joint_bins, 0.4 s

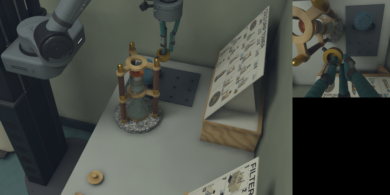R joints 37 -80 31 86 -25 75 -18, 490 162 1064, 3 -5 -100, -67 74 -6, 17. Torso joints 831. Camera 726 -842 1852, -21 67 -72, 95 30 0

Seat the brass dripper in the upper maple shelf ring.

124 136 118 125 125 155 150 20 128
